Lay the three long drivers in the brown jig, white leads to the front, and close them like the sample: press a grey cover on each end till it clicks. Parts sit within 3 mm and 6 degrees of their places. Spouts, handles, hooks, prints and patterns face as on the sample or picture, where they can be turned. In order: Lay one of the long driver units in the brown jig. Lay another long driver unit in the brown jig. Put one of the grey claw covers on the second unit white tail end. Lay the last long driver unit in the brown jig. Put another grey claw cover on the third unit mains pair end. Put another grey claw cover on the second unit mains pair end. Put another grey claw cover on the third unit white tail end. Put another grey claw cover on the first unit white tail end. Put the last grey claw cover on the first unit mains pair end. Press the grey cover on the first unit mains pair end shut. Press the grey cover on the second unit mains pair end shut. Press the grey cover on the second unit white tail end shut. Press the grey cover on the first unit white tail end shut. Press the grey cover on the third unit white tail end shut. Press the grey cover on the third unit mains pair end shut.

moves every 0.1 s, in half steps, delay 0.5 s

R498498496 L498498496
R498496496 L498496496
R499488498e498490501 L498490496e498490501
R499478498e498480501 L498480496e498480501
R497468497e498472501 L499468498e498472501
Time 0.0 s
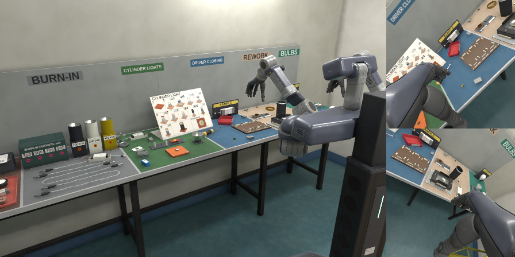C521 R699600639500600500471500596096t515488623i521606624m504606625r487607622l472604602e749611595 L588603637500600500529500404096t515512623i521394624m504394625r487393622l472396602e632605574

R497460497e498464501 L498460496e496464502
R498454496e496458502 L498456496e496460502
R498456496e498460501 L498456496e496460502
R498460496e498464501 L499460498e498462501
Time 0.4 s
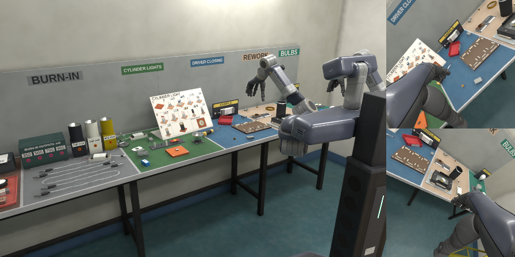C521 R700598640500600500471500596096t515488623i521606624m504606625r487607622l472604602e748608595 L588600637500600500529500404096t515512623i521394624m504394625r487393622l472396602e632603574

R498466496e500468500 L499466498e498466501
R498466496e500470500 L498468496e498468501
R499468498e500470500 L498470496e499470503
R498464496e499466503 L498464496e499466503
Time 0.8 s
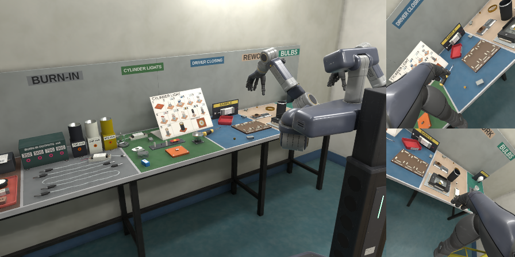C521 R699589639500600500471500596096t515488623i521606624m504606625r487607622l472604602e748600595 L588591637500600500529500404096t515512623i521394624m504394625r487393622l472396602e632594574

R498460496e501462502 L498458496e500460500
R498456496e500458500 L497456497e498456501
R498454496e498458501 L498456496e498458501
R498458496e498460501 L498460496e498460501
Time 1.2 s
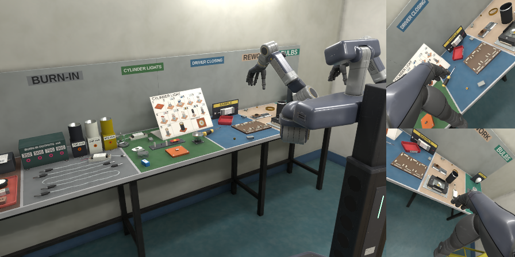C521 R699581640500600500471500596096t515488623i521606624m504606625r487607622l472604602e748592595 L588584637500600500529500404096t515512623i521394624m504394625r487393622l472396602e632587574

R498462496e498464501 L498462496e498462501
R499462498e498464501 L499462498e498464501
R499462498e498464501 L499462498e498464501
R497466497e500468500 L498468496e499468503
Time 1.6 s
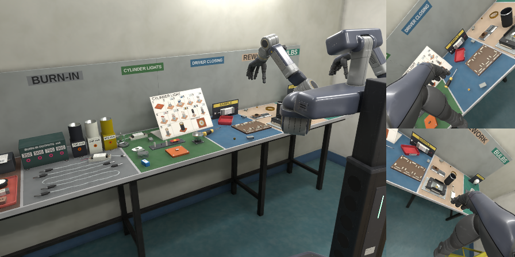C521 R699572639500600500471500596096t515488623i521606624m504606625r487607622l472604602e748583595 L588575637500600500529500404096t515512623i521394624m504394625r487393622l472396602e632578574

R498464496e500466500 L498466496e499466503
R498460496e498462501 L498460496e498462501
R498462496e498466501 L498462496e498464501
R498464496e499466503 L498464496e498466501
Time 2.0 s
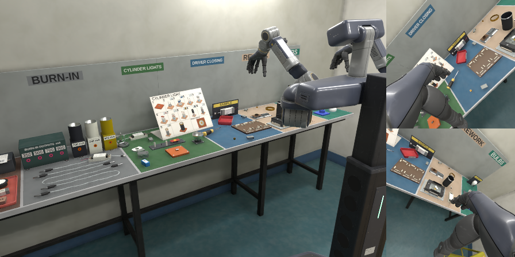C521 R700564640500600500471500596096t515488623i521606624m504606625r487607622l472604602e748575595 L589566637500600500529500404096t515512623i521394624m504394625r487393622l472396602e632569574

R498462496e498464501 L497462497e498462501
R498462496e498464501 L497464497e498464501
R498464496e498466501 L498466496e498468501
R497466497e498468501 L498466496e498468501
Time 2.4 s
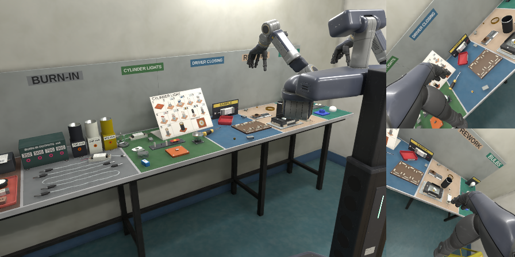C521 R699556640500600500471500596096t515488623i521606624m504606625r487607622l472604602e748567595 L589559637500600500529500404096t515512623i521394624m504394625r487393622l472396602e632562574

R497468497e501470502 L498468496e499470503
R498472496e503472501 L498472496e503472501
R498478496e502478499 L498480496e503478501
R498488496 L498488496e502488499
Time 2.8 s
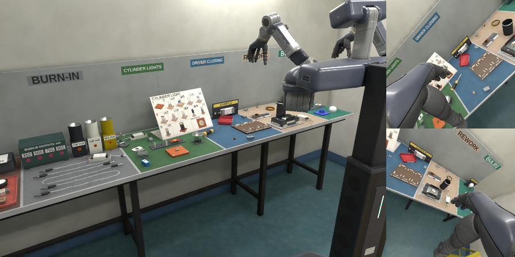C521 R700548640500600500471500596096t515488623i521606624m504606625r487607622l472604602e748559595 L588551637500600500529500404096t515512623i521394624m504394625r487393622l472396602e632554574

hold
hold
hold
hold
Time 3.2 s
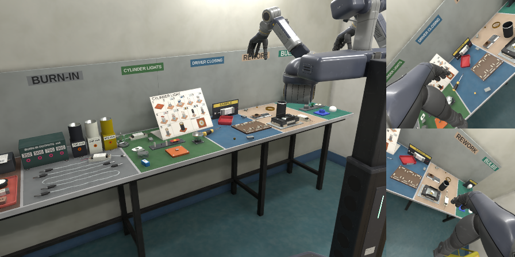C521 R699543640500600500471500596096t515488623i521606624m504606625r487607622l472604602e749553595 L588545637500600500529500404096t515512623i521394624m504394625r487393622l472396602e632548574

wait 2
R498496496 Li501500500r500508501l500501501
Li502500500m501500500r500538496l502520507
Lm502500500r502563471l505552499
Li502500500r502555450l507563472
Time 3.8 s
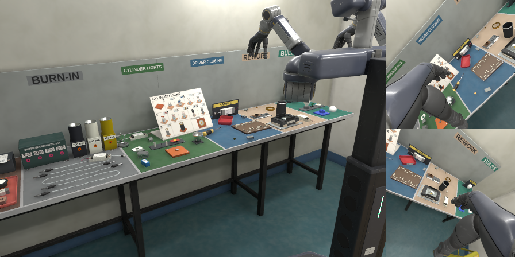C521 R699542640500600500471500596096t515488623i521606624m504606625r487607622l472604602e749553595 L588545637500600500529500404096t515512623i521394624m504394625r487393622l472396602e633547574

Lr502529454l505543453
Lr501507474l502516460
Lr501501493l500501483
Lr501500498l501500497
Lr500499495l501499496
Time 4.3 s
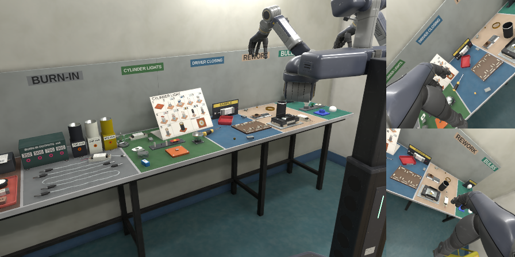C521 R699542640500600500471500596096t515488623i521606624m504606625r487607622l472604602e749553595 L588545637500600500529500404096t515512623i523395624m506394625r489454596l476446602e632547574

Ri501500500r500492501l500499501
Ri502500500m501500500r500462496l502480507 Ll500499497
Rm502500500r502437471l505448499
Ri502500500m502500500r502445450l507437472
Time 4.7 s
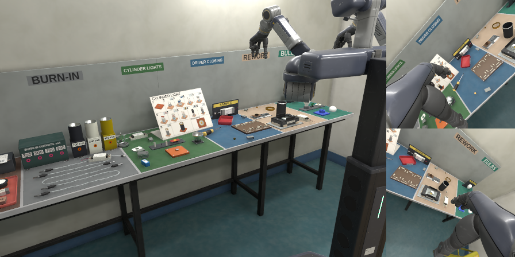C521 R699542640500600500471500596096t515488623i521606624m504606625r487607622l472604602e749553595 L588545637500600500529500404096t515512623i524395624m506394625r490461571l479462563e632547574

Rr502471450l505456452
Rr501494474l502485459
Rl500500480
Rr501500498
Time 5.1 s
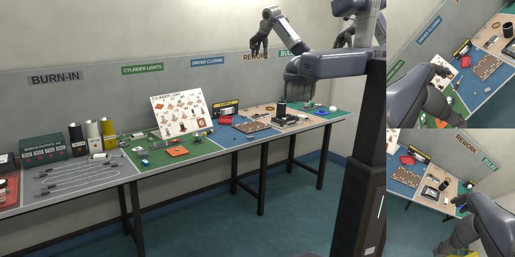C521 R699542640500600500471500596096t515488623i523605624m505606625r487569617l473583609e749553595 L588545637500600500529500404096t515512623i524395624m506394625r490460566l479460559e632547574

R493508499t500508501i500489501m500492500r500500496l501500498 L496510495500502500500t500492501i500511501m500508500
R481524501500502500500t500512501i500485501m500488500e508508494 L491532495500506500500t500488501i500515501m500512500
R466548506500504500500t500512501i500486500m500488500e519504483 L483560496500510500500t500488501i500514500m500512500
R453570511500504500500t500513500i500489500m500488500e522504480 L477584497500516500500t500487500i500511500m500512500
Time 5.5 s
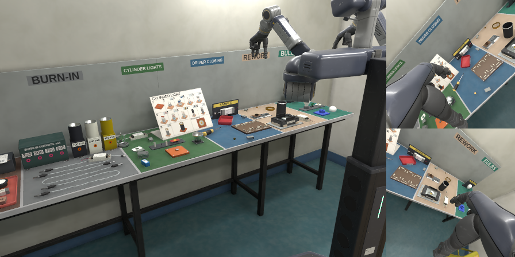C521 R699542640500600500471500596096t515488623i524605624m506606625r490540570l478539562e749553595 L588545637500600500529500404096t515512623i524395624m506394625r490460566l479460559e632547574

R445582514500504500500t500512500i500495500m500488500e521494478 L472600496500518500500t500488500i500505500m500512500
R441588514500506500500t500506500i500494500m500490500e508500492 L472606496502520499500t500494500i500506500m500506500
R441590514503506501500t500505500m500495500e491520510 L472608495502520499500t500495500m500505500
R439590515503506501500t500503500i500498500m500499500e478536525 L472608495500520500500t500497500i500502500m500501500
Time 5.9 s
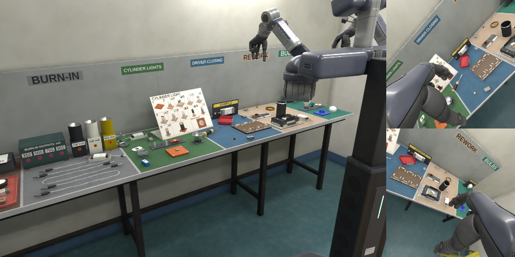C521 R696548641500600500473500596080t515499624i524591625m506596625r490540566l479539560e751553593 L587552637500600500524500403080t515501624i524409625m506404625r490460566l479460559e633552575

R442590516501506502500t500510500i500496500m500497500r500501498l500500498e474536526 L472610496500520500500t500491500i500503500m500504500r500500498l500500499
R439590515500506500500t500502500i500498500m500498500r500501500l500500499 L473608498500520500500t500498500i500502500m500501500r500500499l500501500
R441588514500506500500t500499500i500499500m500499500l500500501e461550532 L472608496500520500500t500501500i500501500m500501500r500500501e487534499
R441588514503506501500i500502500r500500501l500500501 L472608495500518500500i500499500r500500501e477550497
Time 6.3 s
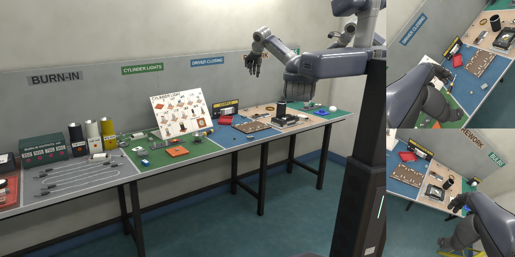C521 R683567645501600500476500597060t515508624i524584625m506584625r490540566l479539560e752555592 L581575637500600500510500400062t515492624i524416625m506414625r490460566l479460559e634565575

R441590514503506501500 L474608494500518500500t500502500e470564495
R442590516500506500500i500501500 L472608495500520500500e465560495
R442588516500506500500 L473606498502520499500e466544497
R443586515502506499500 L472608496502520499500
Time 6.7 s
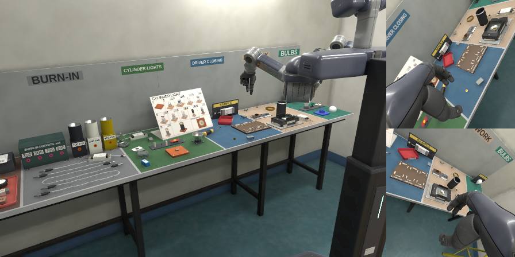C521 R671588649500600499481501598053t515513624i524581625m506582625r490540566l479539559e745564598 L575599637500600500494500400055t515487624i524418625m506417625r490460565l479461559e631576575

R451574512502504499500 L472608496500520500500
R462556507500504500500 L474604496500520500500
R477534503 L479590496502516499500e461530495
R491512499 L483568496503512501500e471518497
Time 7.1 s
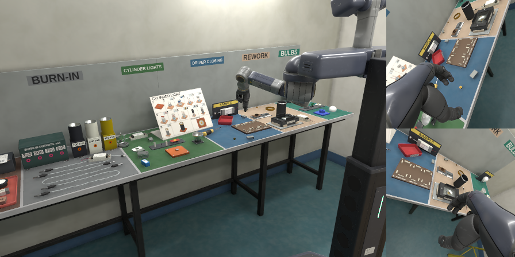C521 R658608653500600499485501599057t515511624i524583625m506582625r490540566l478539560e736573603 L570623636500600500479500402057t515489624i524417625m506417625r490460566l479461560e624588574

L491540495501508502500
L498516494
L499500498
hold
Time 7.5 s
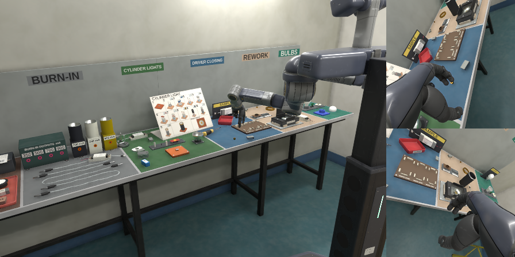C521 R649621655501600499488501599057t515511624i524583625m506582625r490540566l478539560e728579605 L564646636501600499466500406057t515489624i524417625m506417625r490460566l479461560e615597572

hold
hold
hold
R498496496 L498496496
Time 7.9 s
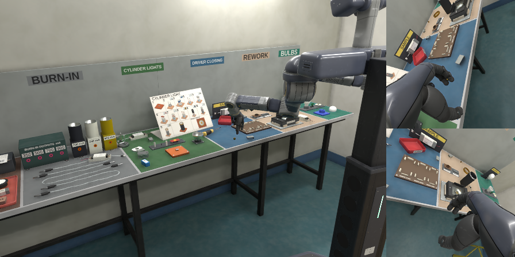C521 R649621655500600500488501599057t515511624i524583625m506582625r490540566l478539560e728579605 L563652636500600500462500407057t515489624i524417625m506417625r490460566l479461560e613599572

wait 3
B502502502
B507508506
B515517512
B523526519
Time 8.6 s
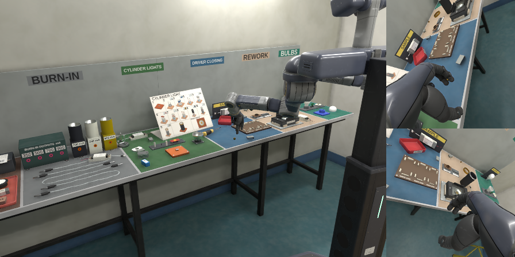C521 R649621655500600499488501599057t515511624i524583625m506582625r490540566l478539560e728579606 L563651636500600500462500407057t515489624i524417625m506417625r490460566l479461560e613599572

B529534525
B534540529
B538545532
B540548535
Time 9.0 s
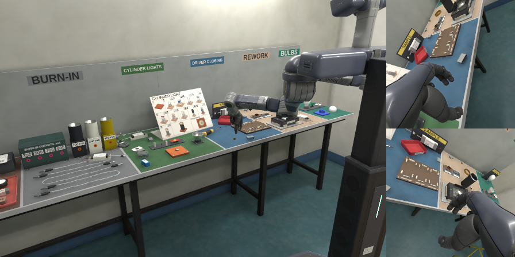C521 R644621656500600500486500599057t515511624i524583625m506582625r490540566l478539560e721579609 L557650636499600500464500407057t515489624i524417625m506417625r490460566l479461560e608599573

B541550536
B541549535
B540547534
B536543532
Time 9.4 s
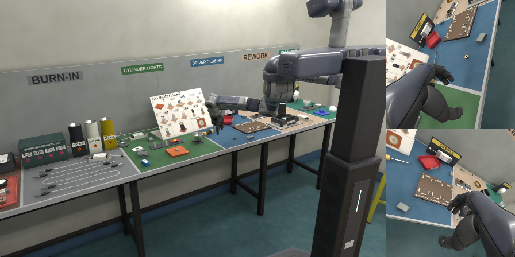C521 R608621664500600499478501597057t515511624i524583625m506582625r490540566l478539560e691579623 L524651636500600500472500404057t515489624i524417625m506417625r490460566l479461560e581599577

B532537528
B526530522
R509496496501500502500 B520523517
B513515511
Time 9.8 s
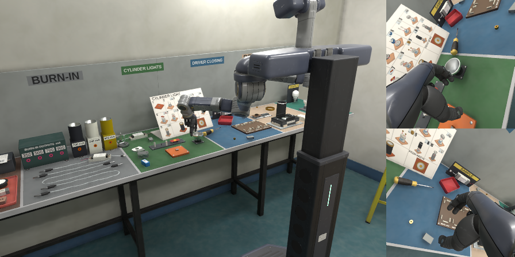C521 R565621669501600500467501595057t515511624i524583625m506582625r490540566l478539560e653579637 L485651632500600500483500402057t515489624i524417625m506417625r490460566l479461560e548599580

hold
B505503503
B511507507
B521513513
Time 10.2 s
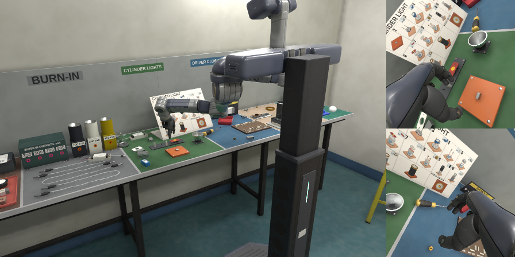C521 R536621669501600500461501592057t515511624i524583625m506582625r490540566l478539560e627579644 L459652626500600500490500401057t515489624i524417625m506417625r490460566l479461560e526599579

B529518519
R483504501 B536523524
B542528527
B546530529
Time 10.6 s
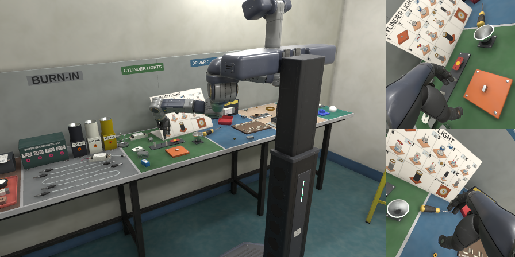C521 R532620669500600500459500591057t515511624i524583625m506582625r490540566l478539560e620579646 L455650625499600500491500400057t515489624i524417625m506417625r490460566l479461560e521599579

B548531531
B549532532
B550533533
B548532532
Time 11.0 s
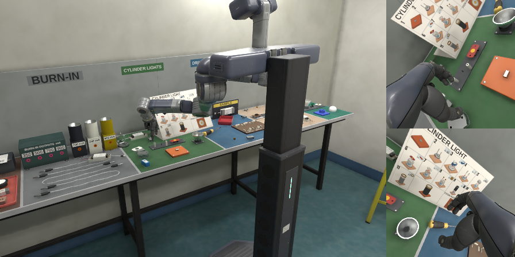C521 R504621673500600500453501588057t515511624i524583625m506582625r490540566l478539560e595579655 L430652624500600499499499400057t515489624i524417625m506417625r490460566l479461560e500599582

B545530530
B541527527
B536523523
B529518518
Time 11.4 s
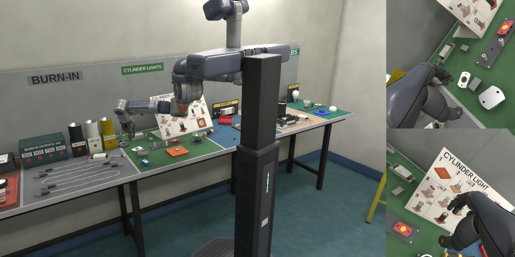C521 R467621674500600500445500583057t515511624i524583625m506582625r490540566l478539560e559579666 L398651618500600500508500400057t515489624i524417625m506417625r490460566l479461560e472599584

B521513514
R506498500 B513508509
hold
L506496500
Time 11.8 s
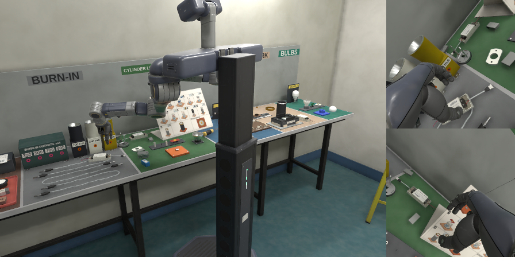C521 R434621672501600500438501578057t515511624i524583625m506582625r490540566l478539560e527579672 L370652610500600500517500401057t515489624i524417625m506417625r490460566l479461560e447599583

hold
hold
hold
hold
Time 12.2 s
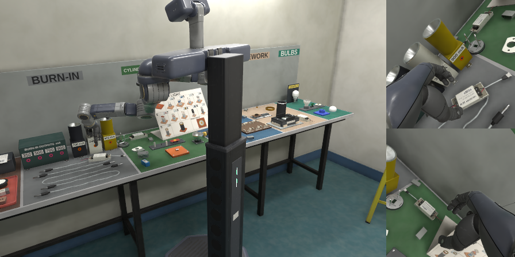C521 R422621671501600500436500576057t515511624i524583625m506582625r490540566l478539560e516579673 L361652607500600500519500402057t515489624i524417625m506417625r490460566l479461560e439599582

hold
hold
hold
hold
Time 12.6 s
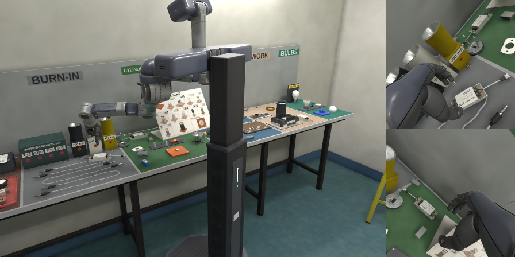C521 R424621671500600500436500576057t515511624i524583625m506582625r490540566l478539560e517579673 L362651608500600500519500402057t515489624i524417625m506417625r490460566l479461560e439599582

L500512500
L496528502
L494546502
L493556505
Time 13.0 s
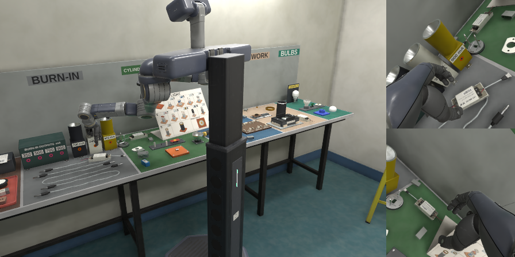C521 R423621671500600500436500576057t515511624i524583625m506582625r490540566l478539560e516579673 L362651608500600500519500402057t515489624i524417625m506417625r490460566l479461560e439599582

L495550504501498502500
L497534503
L501516502
hold
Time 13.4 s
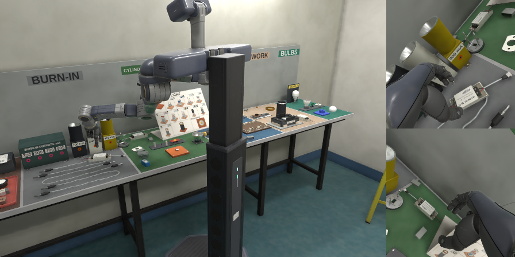C521 R423621671500600500436500576057t515511624i524583625m506582625r490540566l478539560e516579673 L361657608500600500519500402057t515489624i524417625m506417625r490460566l479461560e438601580

hold
hold
L499512498
L499524498501502497500e485498495
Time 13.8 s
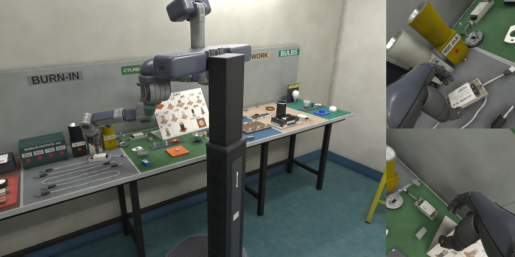C521 R423621671500600500436500576057t515511624i524583625m506582625r490540566l478539560e516579673 L360665610500600500520500402057t515489624i524417625m506417625r490460566l479461560e437603578

L502530499
L500528500t500496500i500504500m500504500
L501526497t500495500i500505500m500505500
L501520497t500495500i500505500
L502510499t500496500i500505500m501505500
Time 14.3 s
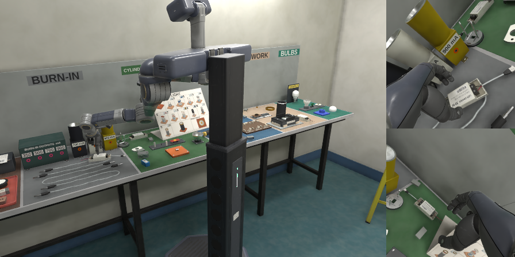C521 R424621671500600500436500576057t515511624i524583625m506582625r490540566l478539560e516579673 L360667610500600500520500402057t515489624i524417625m506417625r490460566l479461560e436604577

L502502499t500496500i500505500m501505500
Lt500496500i500505500m500505500
Lt500496500i500505500m500505500
Lt500501500i500499500m500502500
